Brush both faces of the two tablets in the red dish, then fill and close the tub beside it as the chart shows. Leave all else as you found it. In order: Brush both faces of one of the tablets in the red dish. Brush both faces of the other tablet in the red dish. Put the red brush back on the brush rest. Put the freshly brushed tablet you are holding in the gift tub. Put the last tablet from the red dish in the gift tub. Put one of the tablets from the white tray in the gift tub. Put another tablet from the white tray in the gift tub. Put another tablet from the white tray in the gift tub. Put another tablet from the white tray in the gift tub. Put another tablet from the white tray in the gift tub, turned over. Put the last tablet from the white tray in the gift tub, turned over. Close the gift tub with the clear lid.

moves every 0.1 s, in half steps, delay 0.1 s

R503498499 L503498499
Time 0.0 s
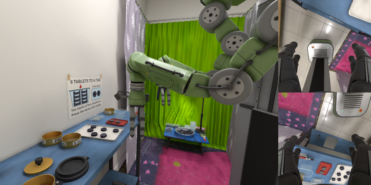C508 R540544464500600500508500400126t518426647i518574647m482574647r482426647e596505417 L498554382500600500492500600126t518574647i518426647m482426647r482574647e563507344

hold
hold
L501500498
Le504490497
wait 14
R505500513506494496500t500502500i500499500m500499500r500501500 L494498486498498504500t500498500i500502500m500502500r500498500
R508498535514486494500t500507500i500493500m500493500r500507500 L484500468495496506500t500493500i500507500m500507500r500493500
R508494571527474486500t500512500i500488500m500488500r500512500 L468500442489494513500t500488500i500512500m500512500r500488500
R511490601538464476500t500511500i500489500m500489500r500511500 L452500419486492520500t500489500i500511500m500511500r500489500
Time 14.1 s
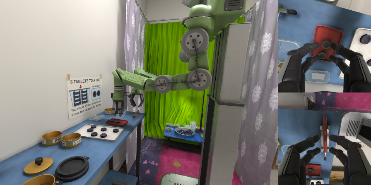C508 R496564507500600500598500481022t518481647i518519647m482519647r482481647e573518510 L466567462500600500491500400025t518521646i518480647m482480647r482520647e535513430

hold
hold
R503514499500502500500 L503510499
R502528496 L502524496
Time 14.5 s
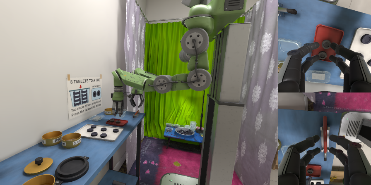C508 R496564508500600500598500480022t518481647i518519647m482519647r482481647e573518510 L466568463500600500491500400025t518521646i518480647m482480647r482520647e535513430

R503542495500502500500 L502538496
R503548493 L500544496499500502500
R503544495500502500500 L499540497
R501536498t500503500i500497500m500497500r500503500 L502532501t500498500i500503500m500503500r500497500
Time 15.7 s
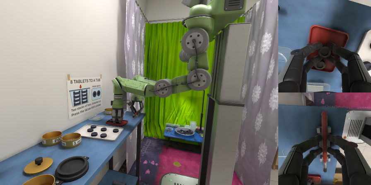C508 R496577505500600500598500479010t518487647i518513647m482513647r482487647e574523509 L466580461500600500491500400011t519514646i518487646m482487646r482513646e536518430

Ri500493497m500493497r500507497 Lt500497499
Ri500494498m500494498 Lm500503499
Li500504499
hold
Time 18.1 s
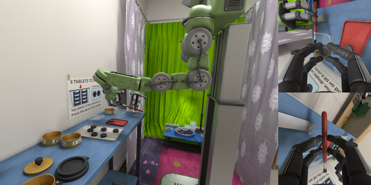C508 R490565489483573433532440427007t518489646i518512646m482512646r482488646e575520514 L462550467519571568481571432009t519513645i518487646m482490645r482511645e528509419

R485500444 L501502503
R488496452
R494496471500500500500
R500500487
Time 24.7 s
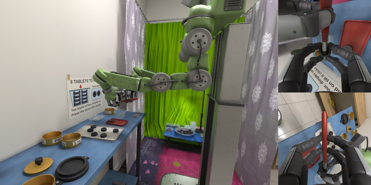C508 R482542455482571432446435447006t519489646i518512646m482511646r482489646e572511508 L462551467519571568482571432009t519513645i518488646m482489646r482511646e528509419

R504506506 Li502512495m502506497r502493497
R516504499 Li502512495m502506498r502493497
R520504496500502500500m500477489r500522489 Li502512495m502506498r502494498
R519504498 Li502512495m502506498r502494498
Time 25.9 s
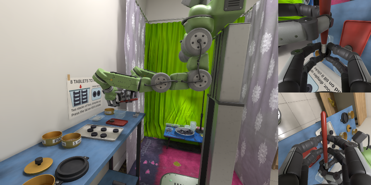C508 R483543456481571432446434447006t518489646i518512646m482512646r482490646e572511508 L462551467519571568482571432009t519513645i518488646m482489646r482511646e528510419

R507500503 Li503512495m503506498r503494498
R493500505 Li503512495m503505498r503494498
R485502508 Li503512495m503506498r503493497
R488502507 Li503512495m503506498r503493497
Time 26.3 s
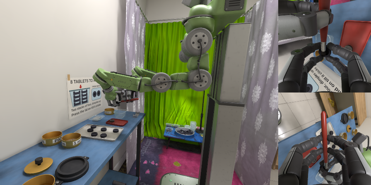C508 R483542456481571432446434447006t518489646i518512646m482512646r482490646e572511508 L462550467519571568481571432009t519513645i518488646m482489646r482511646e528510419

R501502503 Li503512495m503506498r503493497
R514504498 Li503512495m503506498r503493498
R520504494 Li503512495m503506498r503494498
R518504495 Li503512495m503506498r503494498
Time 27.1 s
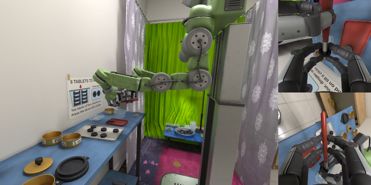C508 R483543455481571432446434447006t518489646i518512646m482512646r482490646e572511508 L462550467519571568482571432009t519513645i518488646m482489646r482511646e528510419

R500500504m500476488r500521489 Li503512495m503506498r503494497
R512498497 Li503512495m503506498r503494497
R523494489 Li503512495m503506498r503494498
R530490483 Li503512495m503506498r503494498
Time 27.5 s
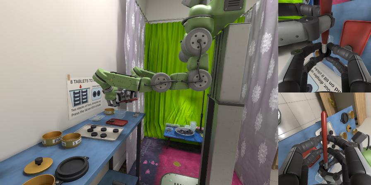C508 R483543455481571432446435447006t518489646i518512646m482512646r482490646e572511508 L462550467519571568481571432009t519513645i518488646m482489646r482511645e528509419

R541488480 Li503512495m503506498r503494498
R545490480 Li503512495m503506497r503493497
R540494486 Li503512495m503506497r503493497
R531496491 Li503512495m503506497r503493497
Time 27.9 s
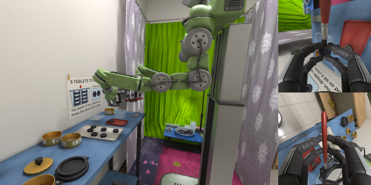C508 R491540450481571432446435447006t518489646i518512646m482512646r482490646e578511508 L462550467519571568482571432009t519513645i518488646m482490646r482511646e528509419

R517500497 Li503512495m503505498r503494498
Li503512495m503505498r503494498
Li503512495m503506498r503494498
Li503512495m503506498r503493498
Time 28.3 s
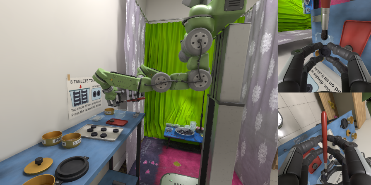C508 R494540449481571432446435447006t518489646i518512646m482512646r482490646e581512508 L462550467519571568482571432009t519513645i518488646m482489645r482511646e528509419

R505500504 Li503512495m503506498r503493498
R513500515e493512497 Li503512495m503506498r503493498e493496492
R520502527 L504502502i503512495m503506498r503494497
R522508551501498503500 L506508501490500502500i503512495m503506498r503494497
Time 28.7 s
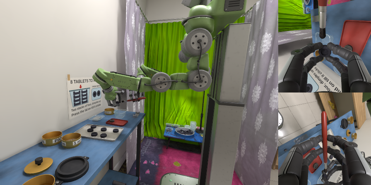C508 R495540451481571432446435447006t518489646i518512646m482512646r482490646e582513508 L462551467519571568481571432009t519513645i518488646m482489646r482511646e528509419

R520514569502494505500 L507514499480496504500i503512495m503506498r503494497
R502528583502488510500 L511526496465492508500i503512495m503506498r503494498
R481540591504484515500 L514538494453490511500i503512495m503506498r503494498
R470548594505482518500 L514542494448490511500i503512495m503506498r503494498
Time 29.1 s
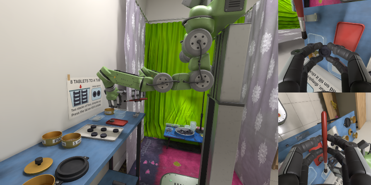C508 R496544466481570431453432443006t518489646i518512646m482512646r482490646e586514510 L464555465513583554482555419009t519513645i518488646m482489646r482511646e531510420

R470552594507480519500 L512542493446488510500i503512495m503506497r503493497
R477552593508480520500 L512542493444488511500i503512495m503506497r503493497
R483550590507480519500 L514542494446490510500i503512495m503506497r503493497
R490540571506484514500 L512530494460492510500i503512495m503505498r503494498
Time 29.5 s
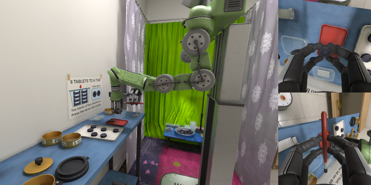C508 R490555486482570431472429435006t518489646i518512646m482512646r482490646e578518513 L466565462504598517487517402009t519513645i518488646m482490646r482511645e535512426

R497528547506490510500 L508520497474494508500i503512495m503506498r503494498
R500514522504496506500 L505512498487498505500i503512495m503506498r503494498
Li503512495m503506498r503494498
L502500501i503512495m503506498r503493498
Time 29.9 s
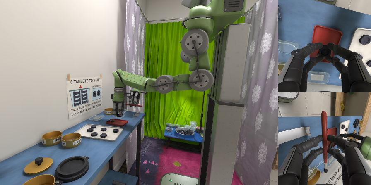C508 R489559494481570431482429432006t518489646i518512646m482512646r482490646e574520515 L467568461499600500490500401009t519513645i518488646m482489646r482511646e537513429

Li503512495m503506498r503493498
Li503512494m503506497r503493497
Li503512494m503506497r503494497
L503500504i503512495m503506497r503494497
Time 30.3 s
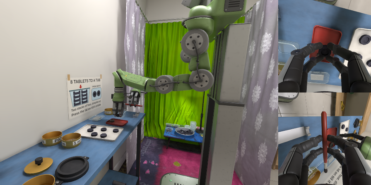C508 R489559494481571432482429432006t518489646i518512646m482512646r482490646e574520515 L467568461499600500490500401009t519513645i518488645m482490646r482511646e537513429

L503500504i503512495m503506498r503494497
Li503512495m503505498r503494497
Li503512495m503505498r503494498
Li503512495m503506498r503494498
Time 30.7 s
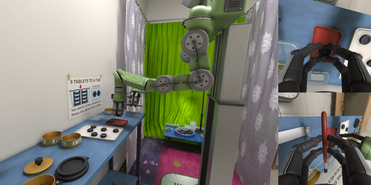C508 R489559494481571432482429432006t518489646i518512646m482512646r482490646e574520515 L467568461499600500490500401009t519513645i518488645m482489645r482511645e537513429

Li503512495m503506498r503494498
L501506503498498499500i503512495m503506498r503493498
L502516501i503512495m503506498r503493498
L502526501i503512495m503506498r503493497
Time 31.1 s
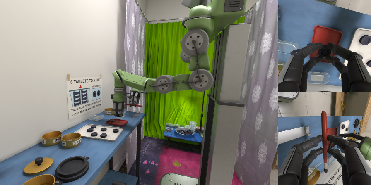C508 R489559494481571432481429432006t518489646i518512646m482512646r482490646e574520515 L467569461499600500491500400009t519513645i518488645m482490646r482511646e536513429

L502536501i503512495m503506498r503493497
L502538501500498500500i503512495m503506497r503493497
L502534501i503512495m503506497r503494497
L502524501i503512495m503506497r503494497
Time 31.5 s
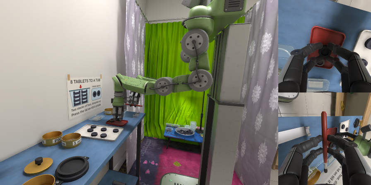C508 R489559494481571432481429432006t518489646i518512646m482512646r482490646e574520515 L467577461500600500491500400009t519513645i518488645m482490645r482511646e536516429

Ri500476487r500521490 L502514501i503512495m503506498r503494497
L502508501t499496499i502506498m502503499r502497499
L503506504t500499500i500501500m500500501r500500501
Lt500501500i500499500m500499500r500501500
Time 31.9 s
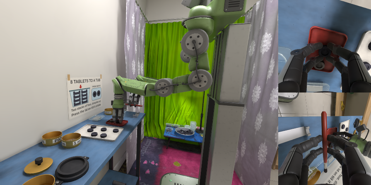C508 R489559494481571432481429432006t518489646i518512646m482512646r482489646e574520515 L466579461500600500491500400010t519513646i518487645m482489645r482511645e536517429

Lt500502500i500499500m500498500r500501500
L502500501t500502500i500498500m500497500r500502500
Lt500502500i500498500m500497500r500502500
Lt500502499i500498499r500502499
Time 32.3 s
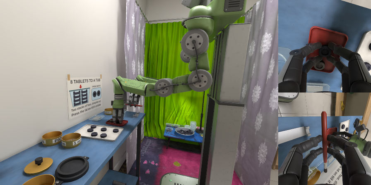C508 R489559494481571432481429432006t518489646i518512646m482512646r482489646e574520515 L467580461500600500491500400015t519516646i518485646m482487646r482513646e536517429

Lt499502499r500502499
hold
Lt499500500r500501500
Lt500499501i500500501m500497500r500502501
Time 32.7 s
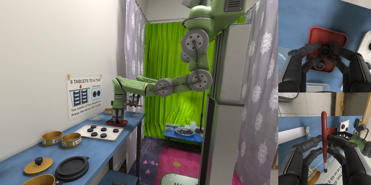C508 R489559494481571432481429432006t518489646i518512646m482512646r482489646e574520515 L467580461500600500491500400019t518518645i518483645m482485646r482515645e536517429

Lt500501501i500498501m500495500r500504501
Lt500502501i500497501r500504501
Lm500497501
Lm500498501r500502501
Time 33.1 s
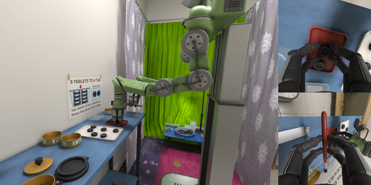C508 R489559494481571432481429432006t518489646i518512646m482512646r482489646e574520515 L467580461500600500491500400022t518519646i518481646m482481646r482519646e536517429

Lt500501500
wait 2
L502488501
L499474502
L492458507
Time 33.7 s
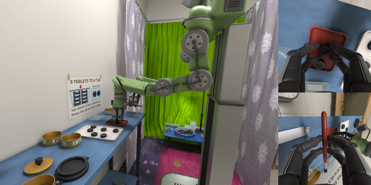C508 R489559494481571432481429432006t518489646i518512646m482512646r482489646e574520515 L466578461500600500491500400024t518520646i518480646m482480647r482520647e536517429

L480446510
L460452518
L446468525501500498500
L451488523
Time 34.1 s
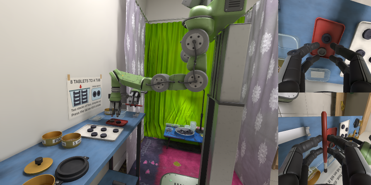C508 R489559494481571432482429432006t518489646i518512646m482512646r482489646e574520515 L460568464500600500491500400024t518520646i518480646m482480647r482520647e531511432

L464502516
L483504507
hold
hold
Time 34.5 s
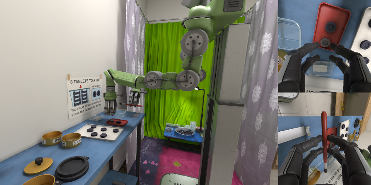C508 R488559494481571432481429432006t518489646i518512646m482512646r482489646e574520515 L453567466501600500491500400024t518520646i518480646m482480647r482520647e523508435

L504502502
L501504503501500503500
L497510510506500505500
L497518516513500511500
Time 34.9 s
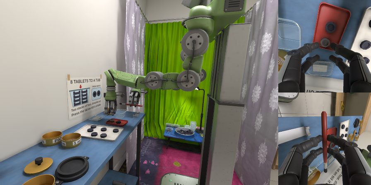C508 R489559494481571432481429432006t518489646i518512646m482512646r482489646e574520515 L453568466499600501491501400024t518520646i518480646m482480647r482520647e523509435

L495524520520500514500
L497528521522500515500
L498526514514500511500
L499524506
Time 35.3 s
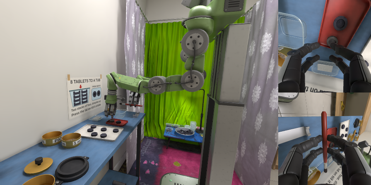C508 R489559494481571432482429432006t518489646i518512646m482512646r482489646e574520515 L451573471490598514490513401024t518520646i518480646m482480647r482520647e528514432

L500520504
L501514503
L504510502
Lt500501501
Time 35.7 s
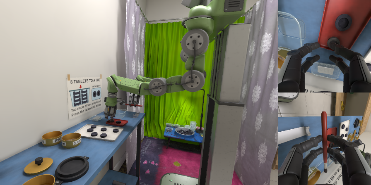C508 R489559494481571432481429432006t518489646i518512646m482512646r482489646e574520515 L451576471489598515490514402023t518519646i518480646m482480647r482520647e529517432

L509508500
L512508497
L515508496t500503502
L516508494
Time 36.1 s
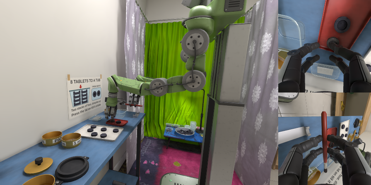C508 R489559494481571432481429432006t518489646i518512646m482512646r482489646e574520515 L452576470489598515490514402021t518518646i518480646m482480647r482520647e530517431

L512508497t501505502
L507506499
L506502501500500500500t501506502
L504494500
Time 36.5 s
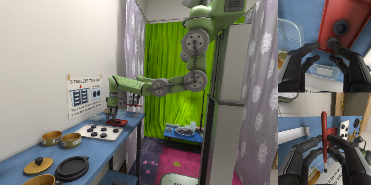C508 R489559494481571432481429432006t518489646i518512646m482512646r482489646e574520515 L453576470489598516490514402022t519519646i518480646m482480647r482520647e531517431

L506486496496506498500t500505502
L507478495493512497500t500501500
L511476492489518495500t500498499
L513480486486522493500
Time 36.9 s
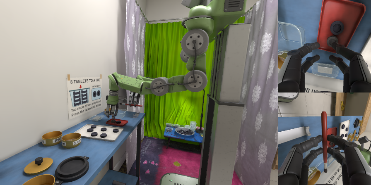C508 R489559494481571432481429432006t518489646i518512646m482512646r482489646e574520515 L455572469491599513485511402027t519523648i518480646m482480647r482520647e531516431

L513482486484524492500t499498499
L511484487484522492500
L509488491487518494500
L507492495491512496500
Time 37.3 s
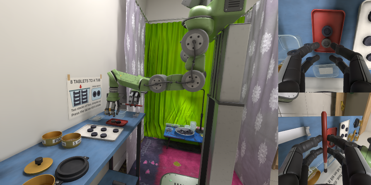C508 R489559494481571432481429432006t518489646i518512646m482512646r482489646e574520515 L457568465498600503469502405025t518521647i518480646m482480647r482520647e529512432

hold
hold
hold
L502512501
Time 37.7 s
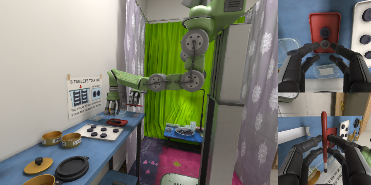C508 R489559494481571432481429432006t518489646i518512646m482512646r482489646e574520515 L458567464499600500465500406024t518521647i518480646m482480647r482520647e528511433

L503524499501500498500
L503536499
L503544499
L502540501
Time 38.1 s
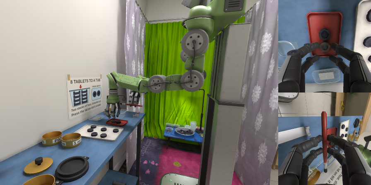C508 R489559494481571432481429432006t518489646i518512646m482512646r482489646e574520515 L458573464500600500465501406024t518521647i518480646m482480647r482520647e528513433

L504530502t500497500i500502501m500503500r500497500
L504520502t500495500i500504501m500505500r500494500
L501514503t500495500m500505500
L501508503t500495500i500506500m500506500r500494500
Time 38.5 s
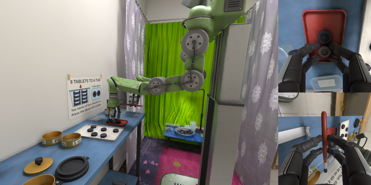C508 R489559494481571432481429432006t518489646i518512646m482512646r482489646e574520515 L458579464500600500465500406019t518517647i518482647m482483647r482517647e528516433

Lt500498499i500503499m500503499r500497499
Lt500495498i500508497m500507497r500493497
hold
Lm500506498r500494498
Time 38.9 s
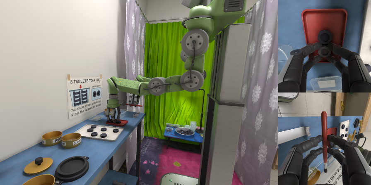C508 R489559494481571432481429432006t518489646i518512646m482512646r482489646e574520515 L458580464500600500465500406012t518514646i518486646m482487646r482513646e528516433

Lt500496499
hold
hold
Rt500514494i500479490m500479490r500518492 L502486501t500494498i500510497m500509497r500490497
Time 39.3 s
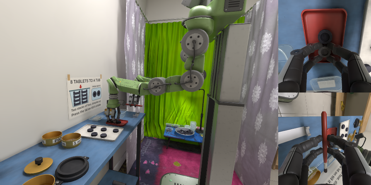C508 R489559494481571432481429432006t518489646i518512646m482512646r482489646e574520515 L458580464500600500465500406011t518513646i518487646m482487646r482513646e528516433

Rt500512494i500481491m500481491r500516493 L502468501t500492497i500512496m500511496r500488496
R504504500502494505500t500511495i500483492m500483492r500514494 L503448504508498497500m500512496r500488495
R505508498503488512500i500484493m500484493r500513494 L505438503516498494500
R507514495506480520500t500510495i500485493m500485493 L508442502529496490500
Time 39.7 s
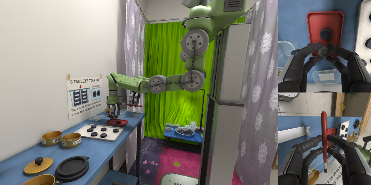C508 R489560494481571432486429431007t518489646i518512646m482512646r482489646e574520515 L458571464501600505466505406009t519513646i518487646m482488646r482512646e528513432

R507518490507472528500t500510496i500486494r500512495 L510450503544496483500
R508520488508470530500m500486494 L512454503551496482500
R507518486508470528500t500509496 L512454503553494481500
R503514475507476523500i500487494m500487494 L513456504553494481500
